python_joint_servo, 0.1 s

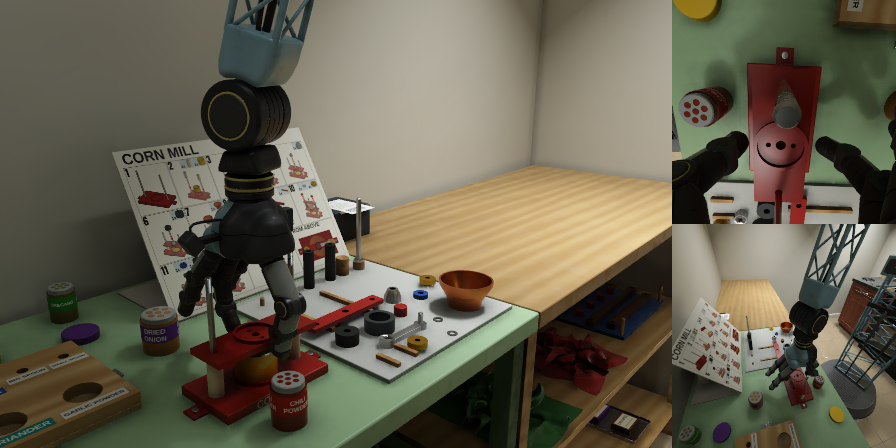R joints 11 62 4 101 -9 17 21, 697 -82 79, 1 1 -100, 93 -37 1, 74, tips 0 -52 176, 30 113 166, 0 46 178, -30 116 164. Torso joints 810. Camera 320 546 431, 37 -89 -28, -92 -38 -1
arm.servo_j([0.188, 1.089, 0.068, 1.755, -0.154, 0.292, 0.369])
arm.gripper.move(0.074)
arm.move_thumb(0.000, -0.052, 0.176)
arm.move_index(0.030, 0.113, 0.166)
arm.move_middle(0.000, 0.046, 0.178)
arm.move_ring(-0.030, 0.116, 0.164)
torso.move(0.810)

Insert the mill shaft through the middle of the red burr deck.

arm.gripper.move(0.072)
arm.move_thumb(0.000, -0.049, 0.176)
arm.move_index(0.030, 0.123, 0.158)
arm.move_middle(0.000, 0.047, 0.178)
arm.move_ring(-0.030, 0.123, 0.158)
